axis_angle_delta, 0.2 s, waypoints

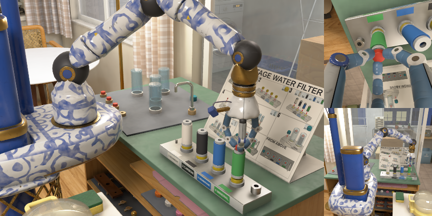R 352 -459 161, 1 0 -100, 66 75 1, 15, tips 0 -15 145, 14 9 145, -13 7 145. Base. Camera -338 -1121 659, 51 77 -38, 83 -55 -1

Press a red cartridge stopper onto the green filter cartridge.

position: 0.0 0.0 -0.4; gripper: 0.3; thumb: 0.0 -0.1 0.1; middle: 0.0 0.0 0.0
base: 0.0 0.0 0.0
